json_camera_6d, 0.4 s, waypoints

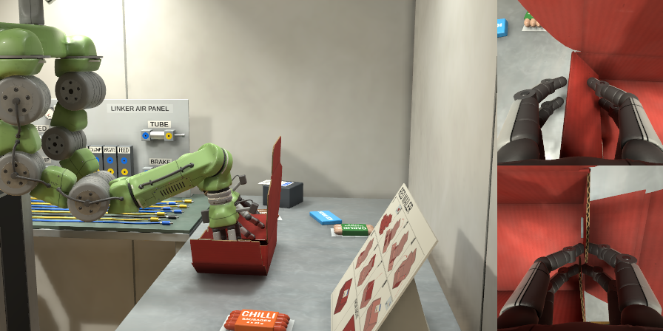R -42 235 1528, 18 97 15, -11 17 -98, 0, tips 19 1 143, 18 14 145, -18 8 143, -18 -7 143. L 23 178 1759, 74 67 4, -10 17 -98, 30, tips 18 17 147, 18 -28 147, -18 -35 147, -18 39 146. Base. Camera 531, -1 -98 -17
{"right": {"position": [-0.042, 0.235, 1.528], "rotation": [0.978, -0.158, -0.136, -0.109, 0.166, -0.980], "gripper": 0.000, "thumb": [0.019, 0.001, 0.143], "index": [0.018, 0.014, 0.145], "middle": [-0.018, 0.008, 0.143], "ring": [-0.018, -0.007, 0.143]}, "left": {"position": [0.023, 0.178, 1.759], "rotation": [0.660, -0.726, -0.195, -0.102, 0.170, -0.980], "gripper": 0.030, "thumb": [0.018, 0.017, 0.147], "index": [0.018, -0.028, 0.147], "middle": [-0.018, -0.035, 0.147], "ring": [-0.018, 0.039, 0.146]}, "base": [0.000, 0.000, 0.000]}

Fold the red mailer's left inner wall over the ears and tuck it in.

{"right": {"position": [-0.042, 0.236, 1.528], "rotation": [0.978, -0.157, -0.137, -0.110, 0.167, -0.980], "gripper": 0.000, "thumb": [0.018, 0.009, 0.138], "index": [0.018, 0.001, 0.140], "middle": [-0.018, -0.002, 0.139], "ring": [-0.018, 0.002, 0.139]}, "left": {"position": [0.025, 0.179, 1.761], "rotation": [0.659, -0.726, -0.195, -0.101, 0.172, -0.980], "gripper": 0.000, "thumb": [0.018, -0.006, 0.134], "index": [0.018, 0.008, 0.131], "middle": [-0.018, 0.003, 0.134], "ring": [-0.018, 0.001, 0.135]}, "base": [0.000, 0.000, 0.000]}
